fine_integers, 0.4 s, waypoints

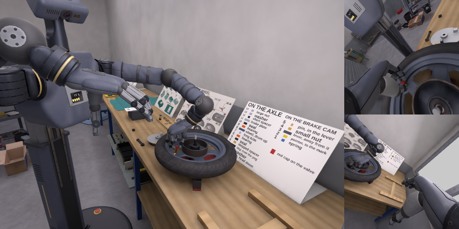R 470 -241 367, 21 15 -97, 79 55 26, 96, tips 15 -11 124, 21 103 125, 4 105 126, -13 105 122, -28 103 103. L 492 119 123, 0 0 -100, 98 22 0, 8, tips 16 -35 125, 24 -59 125, 6 -58 125, -10 -42 56, -22 -42 51. Base. Camera 694 -568 523, -29 89 -34, 95 32 2
46957,-24052,36734,13843,26606,3463,9600,1521,-1056,12355,2091,10303,12513,374,10480,12557,-1276,10502,12170,-2764,10315,10292,49170,11859,12311,19564,24517,-4,810,1647,-3505,12488,2426,-5874,12523,617,-5755,12511,-1029,-4184,5635,-2189,-4228,5114,0,0,0

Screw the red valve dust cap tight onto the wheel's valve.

46970,-24086,36707,13847,26610,3466,9600,1517,-1092,12318,2116,10419,12467,446,10481,12563,-1272,10587,12165,-2744,10278,10311,49194,11837,12261,19556,24531,73,1859,1551,-2944,12388,2429,-6312,12525,615,-6391,12511,-1022,-4022,6245,-2142,-4061,5538,6,-3,2
